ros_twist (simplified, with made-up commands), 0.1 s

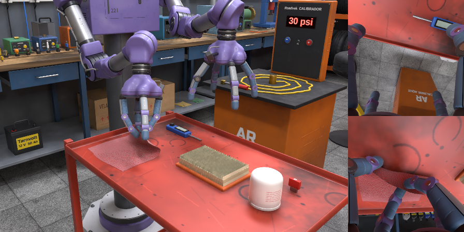R 672 -241 875, 26 -18 -95, 89 -33 30, 167, tips 0 -72 179, 8 0 177, 0 114 177, -12 0 180. L 736 39 970, 0 0 -100, -38 -92 0, 195, tips 0 110 179, 110 0 179, 0 -110 179, -110 0 179. Camera 1544 -686 1287, -79 51 -35, 55 84 0

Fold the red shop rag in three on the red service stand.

right_twist: {linear: {x: -0.001, y: 0.001, z: 0.014}, angular: {x: -0.16, y: 0.17, z: 0.57}}
right_gripper: {position: 0.168}
right_thumb: {thumb_x: 0.000, thumb_y: 0.000, thumb_z: 0.000}
right_index: {index_x: 0.000, index_y: 0.000, index_z: 0.000}
right_middle: {middle_x: 0.000, middle_y: 0.000, middle_z: 0.000}
right_ring: {ring_x: 0.000, ring_y: 0.000, ring_z: 0.000}
left_twist: {linear: {x: 0.000, y: 0.000, z: 0.000}, angular: {x: 0.00, y: 0.00, z: 0.00}}
left_gripper: {position: 0.195}
left_thumb: {thumb_x: 0.000, thumb_y: 0.000, thumb_z: 0.000}
left_index: {index_x: 0.000, index_y: 0.000, index_z: 0.000}
left_middle: {middle_x: 0.000, middle_y: 0.000, middle_z: 0.000}
left_ring: {ring_x: 0.000, ring_y: 0.000, ring_z: 0.000}
